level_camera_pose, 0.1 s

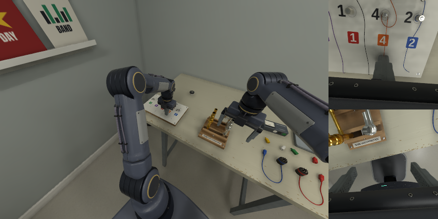R 292 401 289, 0 100 0, 73 0 -68, 110. L 16 562 547, 0 100 0, 83 0 -56, 0. Camera 1455, 0 69 72, 100 0 0
R573600322500600500573500432110 L504640387500600500583500444000

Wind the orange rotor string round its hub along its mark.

L497641381500600500583500444003
